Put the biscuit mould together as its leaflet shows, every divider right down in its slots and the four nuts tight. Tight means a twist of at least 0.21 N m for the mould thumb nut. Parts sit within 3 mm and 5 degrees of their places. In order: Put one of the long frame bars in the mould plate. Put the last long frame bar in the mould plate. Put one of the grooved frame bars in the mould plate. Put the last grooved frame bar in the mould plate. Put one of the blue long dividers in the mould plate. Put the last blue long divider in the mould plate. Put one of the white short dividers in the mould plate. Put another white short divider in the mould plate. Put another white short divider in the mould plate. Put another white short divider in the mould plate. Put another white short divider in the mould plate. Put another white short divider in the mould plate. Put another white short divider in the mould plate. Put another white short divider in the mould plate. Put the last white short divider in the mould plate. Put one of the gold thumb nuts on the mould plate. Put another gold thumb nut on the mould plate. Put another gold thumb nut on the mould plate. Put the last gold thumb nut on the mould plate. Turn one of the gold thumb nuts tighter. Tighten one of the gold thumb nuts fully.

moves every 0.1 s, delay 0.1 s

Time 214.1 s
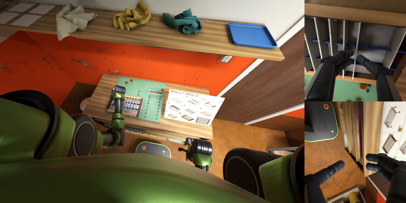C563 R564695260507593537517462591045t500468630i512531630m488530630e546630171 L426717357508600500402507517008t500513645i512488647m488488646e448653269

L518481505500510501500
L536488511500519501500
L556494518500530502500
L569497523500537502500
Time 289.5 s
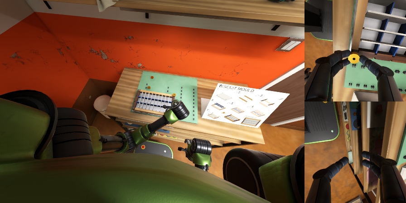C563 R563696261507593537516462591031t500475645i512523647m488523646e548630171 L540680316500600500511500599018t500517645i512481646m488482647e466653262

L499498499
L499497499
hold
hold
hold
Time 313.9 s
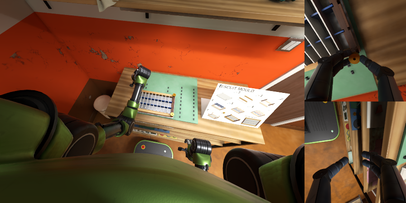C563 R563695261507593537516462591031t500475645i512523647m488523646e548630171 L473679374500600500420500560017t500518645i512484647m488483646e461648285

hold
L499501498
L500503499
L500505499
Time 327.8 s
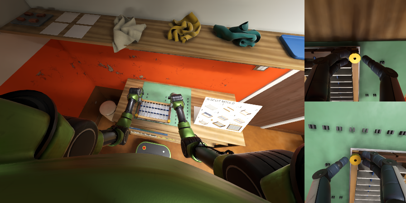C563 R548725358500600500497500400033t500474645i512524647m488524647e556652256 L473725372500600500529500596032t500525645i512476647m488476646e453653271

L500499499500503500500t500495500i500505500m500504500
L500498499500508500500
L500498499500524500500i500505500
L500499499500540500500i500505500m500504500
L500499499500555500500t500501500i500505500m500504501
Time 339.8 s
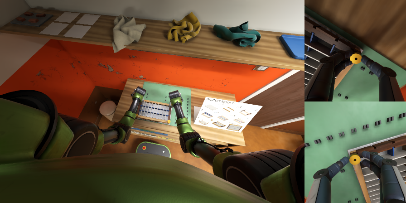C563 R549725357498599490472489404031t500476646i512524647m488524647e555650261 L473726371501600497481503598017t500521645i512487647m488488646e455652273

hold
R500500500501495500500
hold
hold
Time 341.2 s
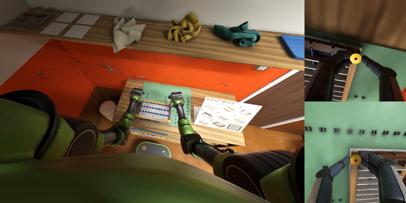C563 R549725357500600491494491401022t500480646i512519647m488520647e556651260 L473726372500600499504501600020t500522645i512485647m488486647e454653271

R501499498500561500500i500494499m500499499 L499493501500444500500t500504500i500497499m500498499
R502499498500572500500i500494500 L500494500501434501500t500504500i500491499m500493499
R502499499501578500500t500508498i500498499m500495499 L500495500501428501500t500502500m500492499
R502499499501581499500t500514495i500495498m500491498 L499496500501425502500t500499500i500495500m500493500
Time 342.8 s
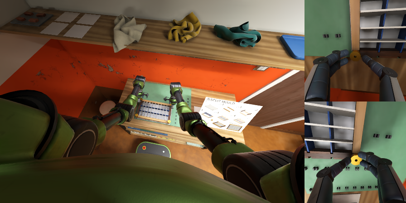C563 R548725356502600509511490599017t500482645i512515646m488518647e555637287 L473724371502599510480510403032t500525646i512476647m488476646e460640301

R501498499500583502500 L502498499491424497500
R501498500500583502500 L502498499491424496500
R502498499501583502500 L502498498494424497500
R502498499501583502500 L501498498496424497500
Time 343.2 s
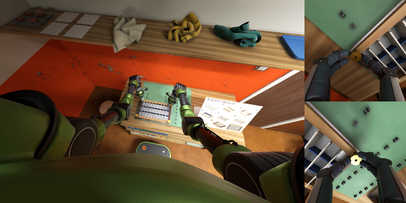C563 R548725356509599505582490556017t500482645i512514646m488517647e558641281 L473724371499600503556503417032t500525646i512476647m488476646e456640302

R502498499501583502500 L501498498498424498500
R502498499501583502500 L501498498499424499500
R501498499502583501500 L501499498500423499500
R501498500502582501500 L501499499501423499500
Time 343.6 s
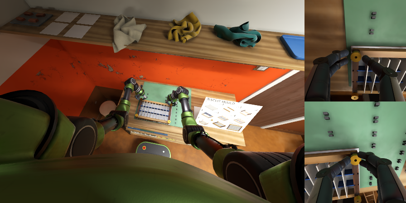C563 R549725356510599496596490474017t500481645i512514646m488516646e559647271 L473724371499600499599501483032t500525646i512476647m488476646e452646292

R501498500503580500500 L501499499501425499500
R501498500503577500500 L501500499502429500500
R501498501503564500500 L501501499502432500500
R500498501503543501500 L501503500502435500500
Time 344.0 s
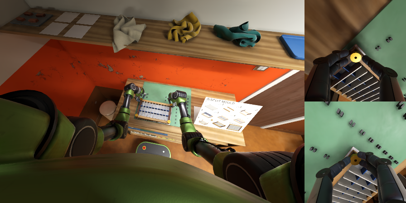C563 R549725356505599490545489411017t500481645i512513646m488516646e558650262 L473724371500600498582501558032t500525646i512476647m488476646e452651278

L500503500502439500500
L501502501502455500500
L501501501502473500500
hold
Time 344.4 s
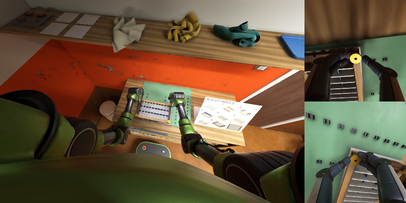C563 R549725357501600491519491402017t500481645i512513646m488517646e556651260 L473725372501600499535501594032t500525646i512476647m488476646e452653272

Rt500512496i500494498m500490496
Rt500512496i500493498m500489496
Rt500514495i500491497m500487495
Rt500512496i500492497m500489496 Lt500496500i500503500m500502501
R499498499501498500500t500504499i500497499m500496499 L500499499500502500500t500494500i500505500m500504501
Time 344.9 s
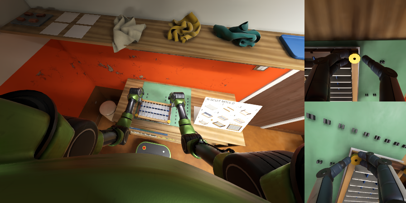C563 R549725357501600491519491402017t500482645i512515647m488517647e557651260 L473725372501600500529500596032t500525646i512476647m488476646e453653271

R500498498501493500500t500499500i500501500m500501500 L500499498500507500500t500494500m500504500
R499496498501478500500t500498500i500502500m500502500 L500499498500522500500t500494500i500505500m500506500
R499495498500461500500t500497500i500503500m500503500 L500500498500539500500t500499500i500505500m500506500
R499494498500446500500t500496500i500504500m500504500 L501500498500554500500i500505500m500505500
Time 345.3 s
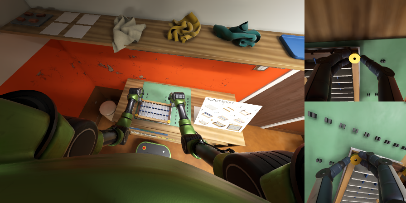C563 R549725357502600491525491404021t500480646i512516647m488519647e557651260 L473725372500600500535500594022t500520646i512481647m488480647e453653272

R499495498500434500500t500495500i500507500m500504500 L501500498500566500500i500505500m500500499
R499496499500426501500 L502500498501574499500i500505500
R499496499501421501500t500497499 L501499499501579499500t500492498i500502499m500504499
R499497499501419502500t500500499i500501500 L501499499501581498500t500486495i500506497m500509498
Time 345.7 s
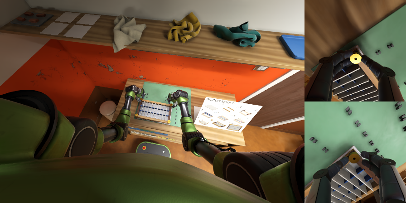C563 R549724356508599493577490436031t500475646i512522647m488523647e558650264 L473725372499600499583502556021t500522647i512486647m488483646e452651278

R499498499500419502500t500501500 L501499498500582499500t500481492i500510495m500513496
R499498498500419501500 L500499498500582499500t500482493i500511495
R499498497499419501500 L500498497499582499500
R500498497499418501500t500501500 L499498497499581499500t500484494i500511496
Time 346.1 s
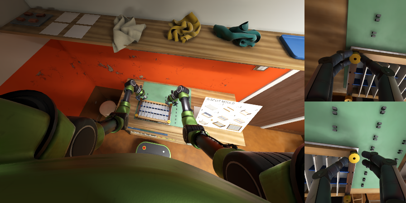C563 R549724356510600502598490516032t500475645i512524647m488524647e559646273 L473726371499600501597501474018t500520645i512485646m488484646e452646292

R500498497499418500500 L499498497498581500500
R501498497499418500500 L499498497498581500500
R501498497499419499500 L499498497499582501500
R501498497498419499500 L498498497499582500500
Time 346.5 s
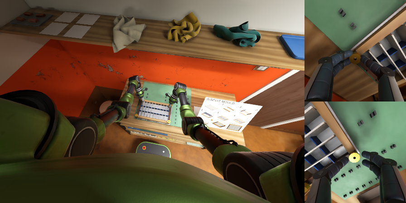C563 R549724356505599509552490585031t500475645i512524647m488524647e557641282 L473726371500600501543501410018t500520645i512485646m488484646e456637306

R501498498499419499500 L498498498499582501500
R501498498499419499500 L498498498499581501500
R501498499499418499500 L498498498499581501500
R501499499499418498500 L498498499500581501500
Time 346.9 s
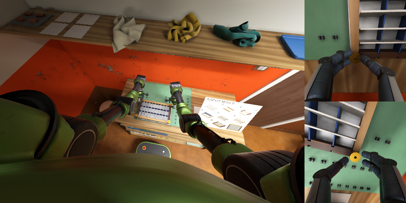C563 R549723356496599510470490595031t500475645i512524647m488524647e553639285 L473726371501600501460501408018t500519645i512485646m488484646e462634309

R501499499500418498500 L498498499500582501500
R501499500500418498500 L498498499501582501500
R501499500501418499500 L498498500501582502500m500514495
R501499500501418499500 L498498500501582502500
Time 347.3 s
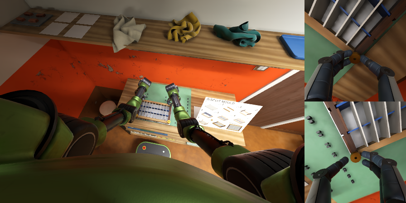C563 R549723356491599503408490539031t500475645i512524647m488524647e551643278 L473726371502600500405502470018t500519645i512485646m488483646e464641298

R500499500501418499500 L499498500502582501500
R499499501501418499500 L499498500502582501500
R499500501502419499500 L500498500502582500500
R499501501502421499500 L500498500502580500500
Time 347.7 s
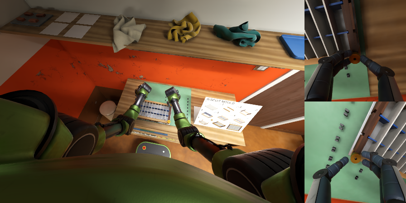C563 R549723356491599494411489456031t500475645i512524647m488524647e552648268 L473726371501600498415502553018t500519645i512485646m488483646e460649283

R499503501502426500500 L500498500503575500500
R499504501502432500500 L500498500503568499500
R500503501503448501500 L500498500503552499500
R501501501503468501500 L500498501503532499500
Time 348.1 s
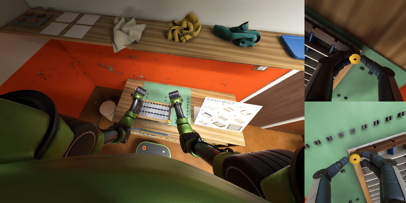C563 R549725356498599489470489405031t500475645i512524647m488524647e555650261 L473726371500600498480502598018t500519645i512486646m488484646e455652273

hold
R500500499
hold
hold
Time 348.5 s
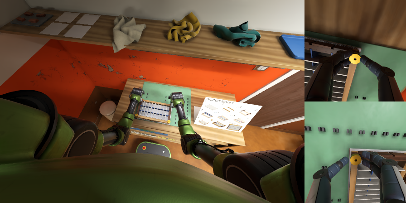C563 R549725357500600491498491400031t500475645i512524647m488524647e556651259 L473726372499600500508500600018t500519645i512486646m488484646e454653271

L500499499500500500500
hold
hold
hold
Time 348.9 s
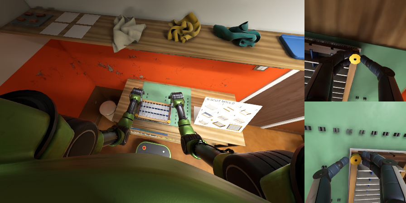C563 R549725357500600492498491400031t500475645i512524647m488524647e556651259 L473726372499600500509501600018t500519645i512486646m488484646e454653271

hold
R499499499500503500500t500505500i500495500m500494500 L500498500501496499500t500492498i500506498m500507498
R499499499500508500500 L500497500501491498500t500499500i500501500m500501500
R500500498500523500500t500505500i500495500m500494500 L500496500501476498500t500501500i500498500m500499500
R500500498500540500500t500505500i500494500m500494500 L500494499500460498500t500503500i500497500m500498500
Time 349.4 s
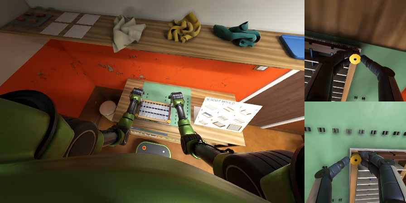C563 R549725357499600491493491401023t500479646i512520647m488519647e556651259 L473726372499600500504500600020t500520646i512485647m488483647e454653271

R501500498500555500500t500500499i500494500m500499500 L500494499500444499500t500504500i500496500m500497500
R501499498500567499500i500494500 L500494500500432500500t500505499i500493500m500495499
R502499499500575499500t500504499i500499499m500496499 L500495500501425501500t500503500
R502499500501579499500t500511497i500497498m500492497 L500496501501420501500t500500499m500497500
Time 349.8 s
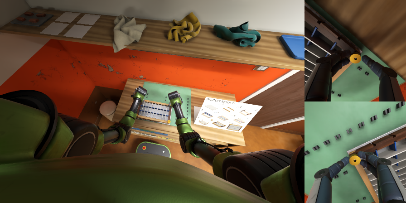C563 R549725356494599492442490419021t500478645i512514647m488518647e555650262 L473725371501600498450502587029t500525645i512480647m488479646e456652274

R502499499501581499500t500516495i500493497m500488496 L500497500501419501500t500499500i500498500
R501498499500581499500t500517494i500490496m500487495 L499498500500418501500
R500498498500582499500m500486495 L499498499499418501500
R500498498499582499500i500489496 L500498498499418501500
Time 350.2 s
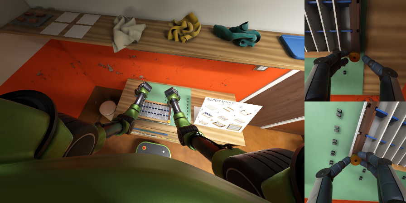C563 R549726356490599499401490490017t500482645i512514646m488517647e552647270 L473724371502600501402502520031t500525645i512477647m488476647e461648286

R500498498499582499500t500514495 L500498498498418501500
R500498498499581499500 L500498497498418501500
R500498498499581500500 L500498497498418500500
R500498498499582500500 L500497497498419500500
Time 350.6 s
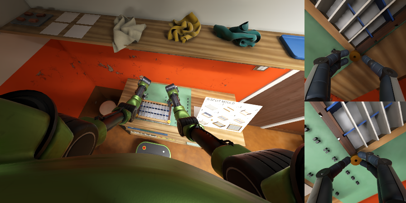C563 R549726356493600506421490561017t500482645i512514646m488517647e551641281 L473724372501600502415502447031t500525645i512477647m488476647e464640301

R500498498499582501500 L501497497498419499500
R500498499499582501500 L501497497498418498500
R500498499499582501500 L502498497498418498500
R500498499500582501500 L502498497499418498500
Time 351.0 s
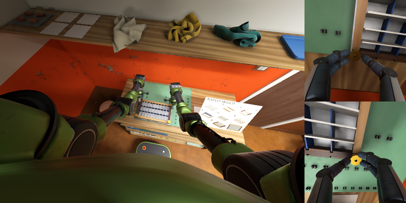C563 R548726355501600510505490599017t500482645i512514646m488517647e554638286 L473724371499600502495501400031t500525645i512477647m488476647e461635308

R500498499500582501500 L503498497499418498500
R500498499500582502500 L503498498500418498500
R501498499501583502500 L503498498500418498500
R501498499501583502500 L503498498500418497500
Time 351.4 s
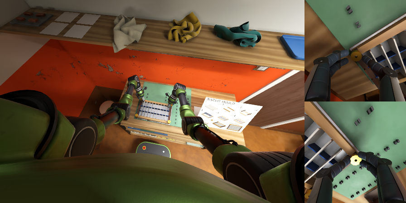C563 R548725356509599505578490562017t500482645i512514646m488516647e558641282 L473724371498600500572502431031t500525645i512477647m488476647e455640302

R501498499501583502500 L502497498501417497500
R501498499501583502500 L502497499501417498500
R501498499502583501500 L502498499501417498500
R501498499502582501500 L502499500502418499500
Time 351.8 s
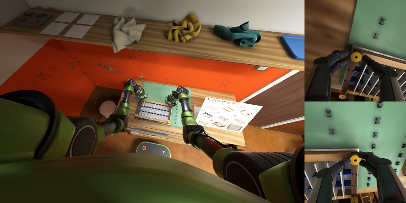C563 R549726356510599497598489481017t500481645i512514646m488516647e559646271 L473724371498600499600502510031t500525645i512477647m488476647e452648287

R501499500502580501500 L502501500502421499500
R500498500503574501500 L502501500503426499500
R500498500503568500500 L502502501503432499500
R500498501503550500500 L502502501504450499500
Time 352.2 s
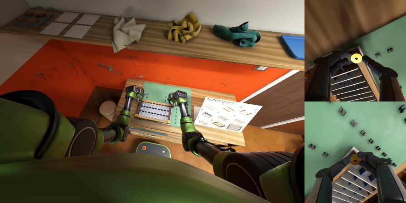C563 R549726356505599490552489415017t500481645i512513646m488515647e558650262 L473725371499600497560503580031t500525646i512477647m488476647e452652275

R499498501503531500500i500492496 L502500502504470499500
R499498501
hold
hold
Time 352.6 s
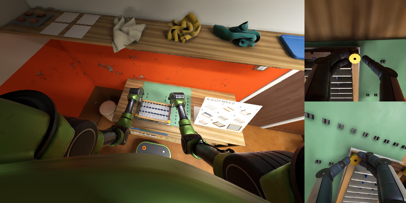C563 R549726357502600491519491402017t500481645i512514646m488516647e557651260 L473725372500600500530500595031t500525646i512477647m488476647e453653271

Rt500511496i500493498m500490496 L500500499500499500500
Rt500512496m500489496
Rt500513495i500491497m500487495
Rt500514495i500489496m500486495
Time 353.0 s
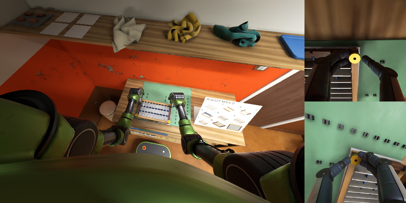C563 R549726357502600491519491402017t500482645i512515646m488517647e556651259 L473726372500600500529500596031t500525646i512477647m488476647e453653271

Rt500512495i500491496m500488495 Lt500497500i500502500m500503500
R499498500500497500500t500505498i500496498m500495498 L500499499500503500500t500495500i500505500m500505500
R499497499500494500500t500499500i500501500m500501500 L500499499500506500500t500495500m500505500
R499496498500480500500t500498500i500502500m500502500 L500499499500520500500t500495500i500505500m500505500
R499494498500463500500t500497500i500503500m500503500 L500499498500537500500t500499500i500505500m500505500
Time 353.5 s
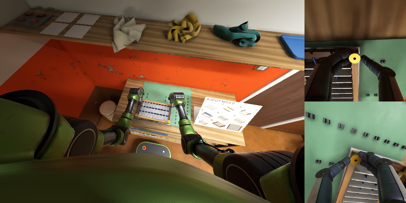C563 R549725357502600491522491403020t500480645i512516647m488518647e557651260 L473726372500600500532500595023t500521646i512481647m488481647e453653271

R499494498500447500500t500496500i500504500m500504500 L500499498500552500500i500505500m500505500
R499494498500435501500t500495500i500507500m500505500 L500499498500565500500t500494498i500502499m500502499
R499496499500427501500t500495500 L501499499501574499500t500487496i500505498m500504498
R499497499501422502500i500503500 L501499499501579499500t500482493i500508496m500508496
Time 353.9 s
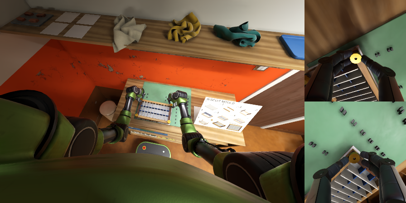C563 R549724356507599492568489428030t500475645i512521647m488522647e558650261 L473726371499600499575502566020t500521646i512485646m488484647e452652275

R498498499501419502500t500501500i500501500 L501499499500581498500i500508497
R498498499500418502500 L500498498500582498500t500483494i500509497m500509497
R499498498500418501500 L500498498499582499500t500484494
R499498498499418501500 L499498498499582499500i500510496
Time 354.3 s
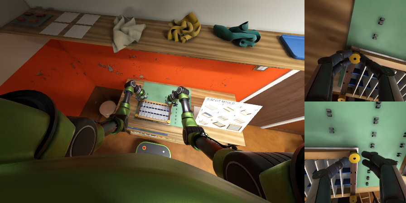C563 R548724356510599501599490503032t500475645i512523647m488524647e559647270 L474726371499600501599501487017t500518645i512485646m488484646e451648288

R500498497499419501500 L499498498499582500500
R500498497499419500500 L499498498499582500500
R501498497499419500500 L498498497499582500500
R501498497498419499500 L498498498498582501500
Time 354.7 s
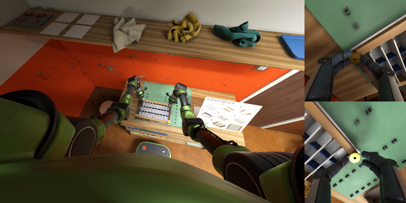C563 R549724356506599509563490577032t500475645i512523647m488524647e558642280 L474726371500600502555501416017t500518645i512485646m488484646e454640303

R501499498498419499500 L498498498499582501500
R501498498498418499500 L498498498499582502500
R502499498499418499500 L498498498499582502500
R502498498499418499500 L498498498500582502500
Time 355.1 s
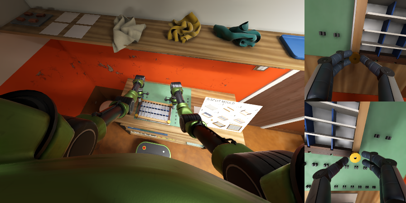C563 R549724355498600510482490598032t500475645i512523647m488524647e554639285 L473726371502600501472502404017t500518645i512485646m488484646e461634310

R502499499500419499500 L498498499500582502500
R501499499500418499500 L498498499500581502500
R501499500500418498500 L499498499500581502500
R501499500500418498500 L499498499500581502500
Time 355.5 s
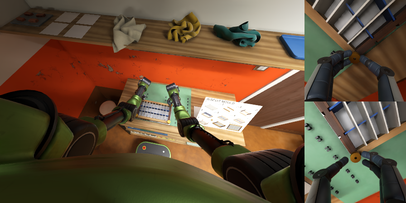C563 R549724356491599505414490550032t500475645i512523647m488524647e551642281 L473726371502600500409502458017t500518645i512484646m488484646e464639302

R501499500501418498500 L499498500501582501500
R500499500501418499500 L499498499501582501500
R500499500501418499500 L499498499501582501500t500486494m500511496
R500500501501419499500 L500498499502582501500
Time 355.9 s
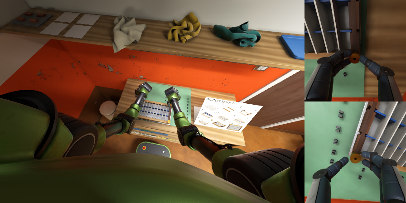C563 R549724356491599496406490467032t500475645i512523647m488524647e552647270 L473726372502600499409502542017t500518645i512484646m488484646e462647287

R500501501502421500500 L500498499502580501500
R499503501502426500500 L500498499502575500500
R499503501502431501500 L500498499502569500500
R500503501503446500500 L500498500503553500500
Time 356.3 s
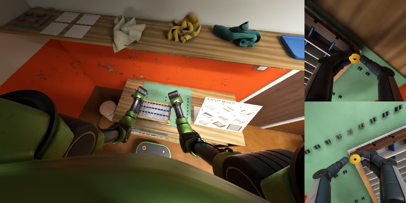C563 R549725356497599490460489409032t500475645i512523647m488524647e555650261 L473726371500600498470502595017t500518645i512485646m488484646e456652275

R500501501503466501500 L500498500503533500500
L499498500502516499500
R500500499
hold
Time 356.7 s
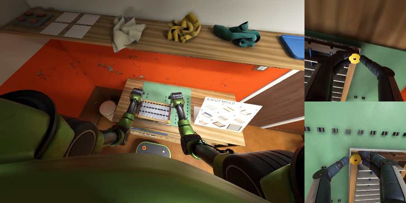C563 R549725356500600491497491400032t500475645i512523647m488524647e556651259 L473726372500600500507500600017t500518645i512485646m488484646e454653271

R500500500500499500500
hold
R500499499
L500499499500500500500
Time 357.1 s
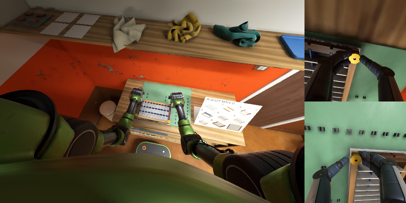C563 R549725357500600491498491400032t500475645i512523647m488524647e556651259 L473726372500600500509500600017t500518645i512485646m488484646e454653271

hold
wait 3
R500499499500503500500t500505500i500495500m500494500 L499498499500496499500t500492497i500506498m500506498
R499499499500509500500 L499497499499491499500t500499500i500501500m500501500
R500499499500524500500t500505500i500495500m500494500 L499496499499475499500t500501500i500499500m500499500
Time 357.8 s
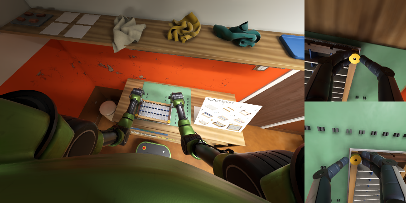C563 R549725357500600491498491400030t500476645i512522647m488523647e556651259 L473726372500600501509499600017t500518645i512484646m488483646e454653271

R500500498500540500500t500505500i500495500m500494499 L499494498499459499500t500503500i500498500m500498500
R501500498500555500500t500499500i500495500m500494499 L499494498499444500500t500504500i500496500m500497500
R501500498500567500500t500499500i500495500m500499500 L500495499500433500500
R502499499500575499500i500495500 L500496499500425501500t500502500
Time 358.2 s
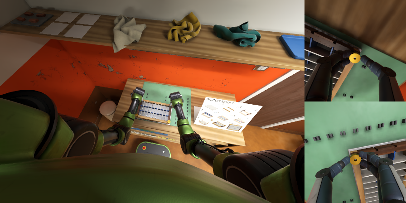C563 R549725356496600491466490407021t500479646i512516647m488517647e555651260 L473725372501600499476501597024t500522645i512482646m488481647e455652273

R502499500501579499500i500495500 L499497500501420501500t500501500i500497500m500497500
R502499500501581498500t500505499i500498499m500496499 L499498500500418501500
R501498500501581498500t500511496i500495497m500491497 L499498499500418502500i500498500
R500498500500582499500t500515494i500490495m500486495 L499498499499418501500t500501500
